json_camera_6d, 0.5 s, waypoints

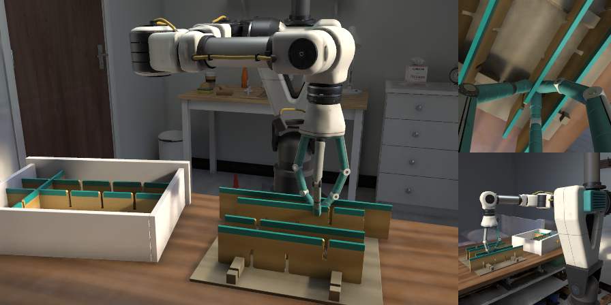R 166 106 814, 0 96 29, 28 -28 92, 0, tips 0 -8 199, 3 4 199, -4 4 199. Camera 409, 0 -96 -29
{"arm": {"position": [0.166, 0.106, 0.814], "rotation": [-0.961, -0.076, 0.267, 0.277, -0.279, 0.919], "gripper": 0.000, "thumb": [0.000, -0.008, 0.199], "index": [0.003, 0.004, 0.199], "middle": [-0.004, 0.004, 0.199]}}

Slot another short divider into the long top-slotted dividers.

{"arm": {"position": [0.154, 0.007, 0.785], "rotation": [-0.956, -0.084, 0.282, 0.294, -0.276, 0.915], "gripper": 0.041, "thumb": [0.000, 0.019, 0.187], "index": [-0.027, -0.016, 0.180], "middle": [0.027, -0.016, 0.180]}}
